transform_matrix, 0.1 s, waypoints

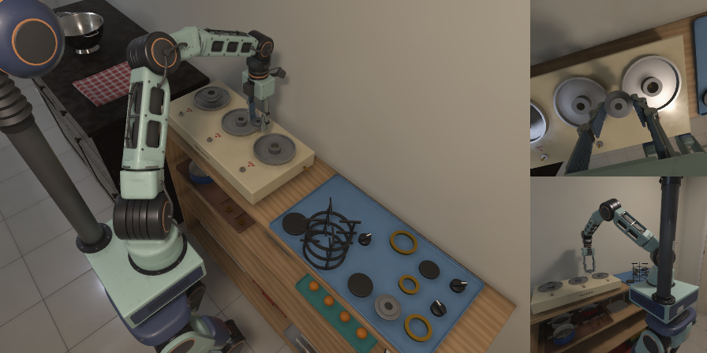R 550 213 159, -2 0 -100, -1 -100 0, 56. Base. Camera -72 -527 980, 43 49 -76, 75 -66 1
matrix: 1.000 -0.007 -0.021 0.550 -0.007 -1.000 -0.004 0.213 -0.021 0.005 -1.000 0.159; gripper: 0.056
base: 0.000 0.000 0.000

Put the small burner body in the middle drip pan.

matrix: 1.000 -0.004 -0.008 0.551 -0.004 -1.000 0.000 0.296 -0.008 0.000 -1.000 0.152; gripper: 0.047
base: 0.000 0.001 0.001
